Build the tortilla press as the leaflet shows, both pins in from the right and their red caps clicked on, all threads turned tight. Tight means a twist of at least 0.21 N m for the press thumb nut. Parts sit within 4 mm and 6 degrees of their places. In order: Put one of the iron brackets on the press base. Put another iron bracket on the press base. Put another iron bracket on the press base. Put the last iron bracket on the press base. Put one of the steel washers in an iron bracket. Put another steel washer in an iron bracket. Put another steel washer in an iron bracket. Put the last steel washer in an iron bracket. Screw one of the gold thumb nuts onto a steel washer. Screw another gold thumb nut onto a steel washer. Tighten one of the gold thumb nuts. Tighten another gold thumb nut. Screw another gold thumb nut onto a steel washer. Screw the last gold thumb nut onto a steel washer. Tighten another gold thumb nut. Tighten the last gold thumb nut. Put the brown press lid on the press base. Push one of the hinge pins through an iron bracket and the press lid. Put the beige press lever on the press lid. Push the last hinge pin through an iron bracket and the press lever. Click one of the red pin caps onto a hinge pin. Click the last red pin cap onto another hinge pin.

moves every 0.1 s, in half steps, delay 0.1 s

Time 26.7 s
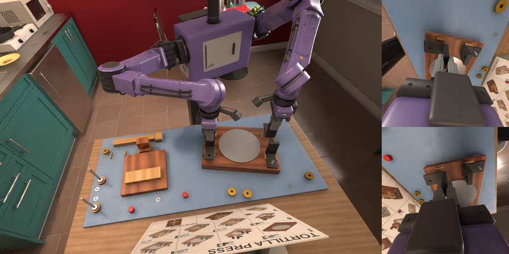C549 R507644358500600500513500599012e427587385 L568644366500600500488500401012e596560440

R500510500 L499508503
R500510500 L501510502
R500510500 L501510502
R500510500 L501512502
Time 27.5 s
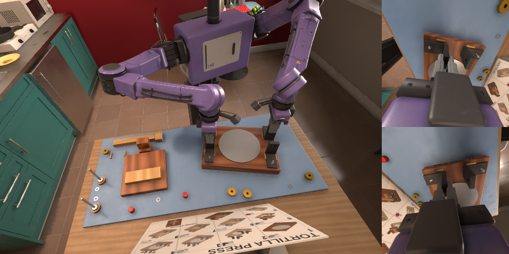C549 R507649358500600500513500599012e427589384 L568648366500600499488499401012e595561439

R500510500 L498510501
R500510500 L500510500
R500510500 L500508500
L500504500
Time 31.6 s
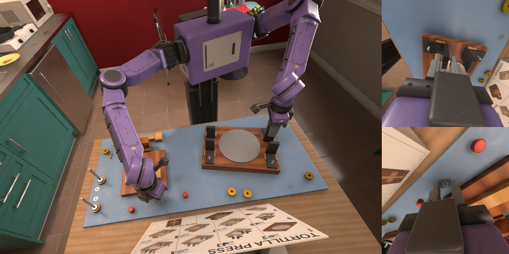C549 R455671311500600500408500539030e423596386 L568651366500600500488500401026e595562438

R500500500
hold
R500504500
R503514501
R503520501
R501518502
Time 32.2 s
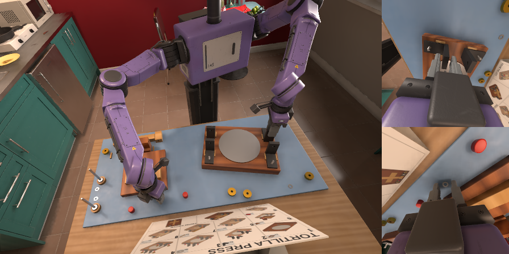C549 R455672311501600500408501539030e423596386 L568651366500600500488500401026e595562438

R500512500
R500504500498500501500e496508501
R500502500
hold
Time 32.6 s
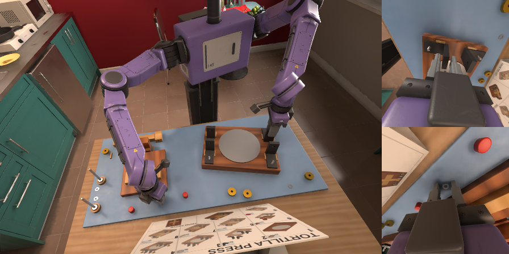C549 R455675311500600499408500539030e423597386 L568651366500600499488500401026e595562438

hold
hold
R500502500500500500470
hold
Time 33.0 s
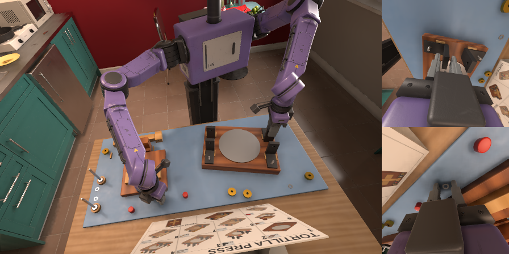C549 R455675311500600499408500539028e423597386 L568651366500600500488500401026e595562438

hold
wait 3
R501470502
R505438507500502500500
R520404524500506500500
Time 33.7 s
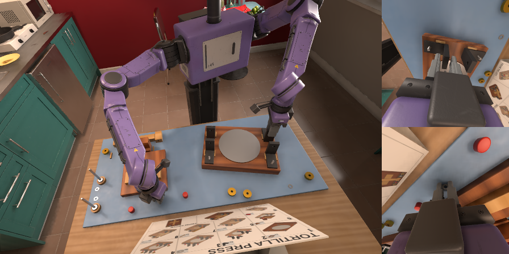C549 R455672311500600499408500539014e422596387 L568651366500600500488500401026e595562438

R536394548500508500500
R553398572500510500500
R563414587503510501500
R572432599503510501500
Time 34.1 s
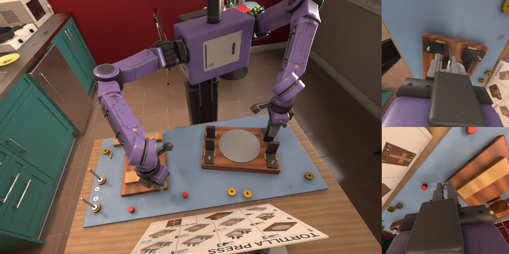C549 R462653320500600498410501544014e416591392 L568651366500600500488500401026e595562438

R576446604503508501500
R580458609502508499500
R582464612502508499500
R582472614502508499500
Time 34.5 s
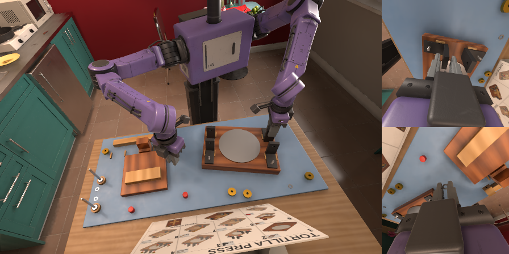C549 R476643340500600498413500549014e413590396 L568651366500600500488500401026e595562438

R582478614502508499500
R584484613502508499500e515488488
R585488615502510499500e526486479
R585496615502510499500e537480473
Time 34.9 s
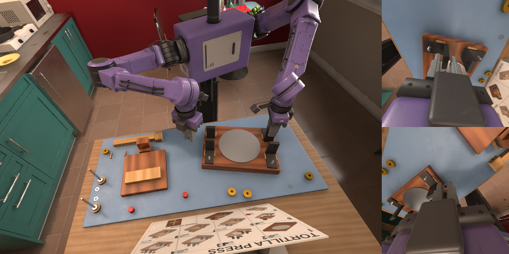C549 R492639360499600498415501553014e416587394 L568651366501600500488500401026e595562438

R585502615502510499500e545476468
R577512605502510499500e551478465
R564526589502510499500e551490465
R540546555
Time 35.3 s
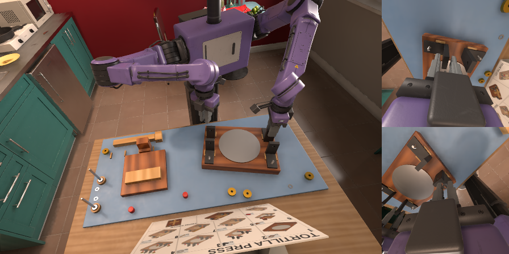C549 R505639379499600498419500558014e422584389 L568651366500600500488500401026e595562438

R519562527
R505566507
R500558500
R500542500
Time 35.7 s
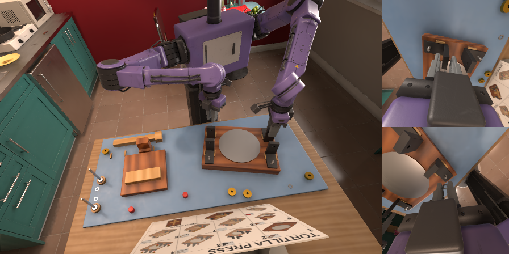C549 R510651386499600499420500560014e427587385 L568651366500600500488500401026e595562438

R501528502
R501514502
hold
hold
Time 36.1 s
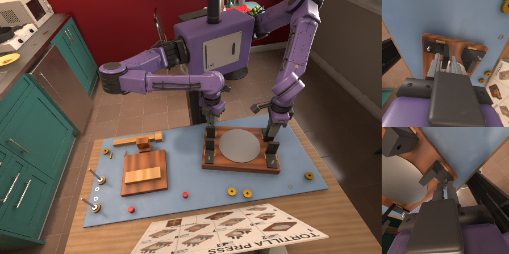C549 R510656386499600499420500560014e428588384 L568651366500600500488500401026e595562438

hold
R500500500
R500502500
R498506501
R498508501502502499500
R498510501
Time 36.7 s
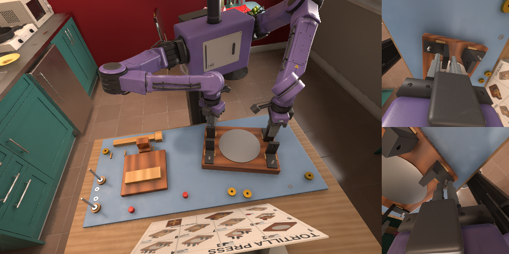C549 R510656386499600499420500560014e428588384 L568651366500600500488500401026e595562438

R500510500
R500510500
R501510502
R499508503
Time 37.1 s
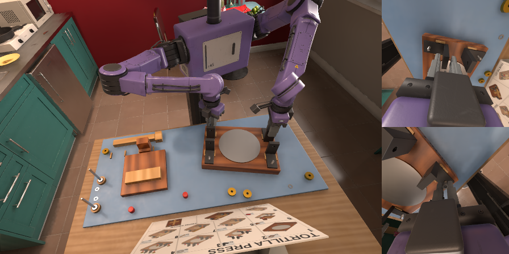C549 R510658386500600500421500561014e428589384 L568651366500600500488500401026e595562438

R498508501
R500506500
R500508500
R500508500
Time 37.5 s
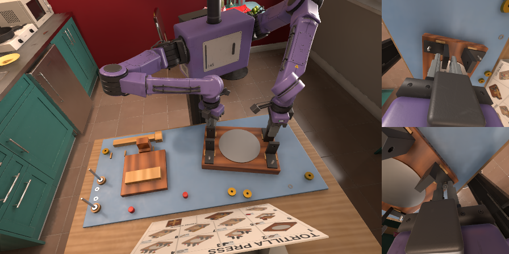C549 R510660386500600500421500561014e427589384 L568651366500600500488500401026e595562438

R500510500
R500512500
R500512500
R500512500
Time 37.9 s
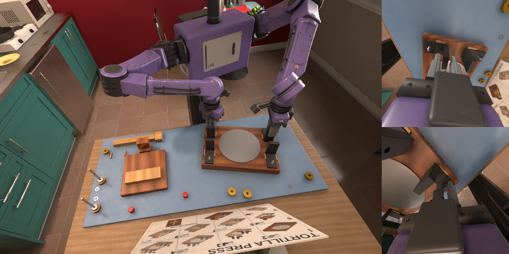C549 R510662386500600500421500561014e428590384 L568651366500600500488500401026e595562438

R500508500
hold
hold
R501500502
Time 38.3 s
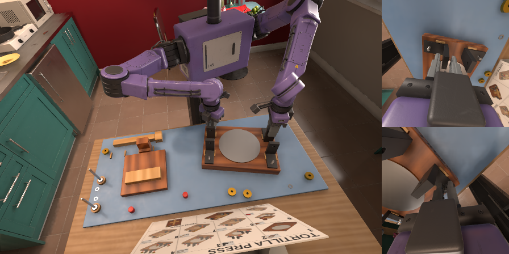C549 R510663386500600500421500561014e428591384 L568651366500600500488500401026e595562438

hold
R500500500500498500510
R500500500
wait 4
R500468500
